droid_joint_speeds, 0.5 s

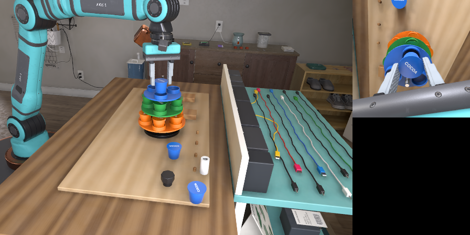R joints 25 18 71 0 91 -135, 768 -332 217, 0 0 -100, -94 -34 0, 47. Camera 820 -1137 492, 0 89 -45, 100 2 4

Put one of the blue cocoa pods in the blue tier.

[0.00, -0.01, 0.06, 0.00, -0.07, 0.00, 0.54]
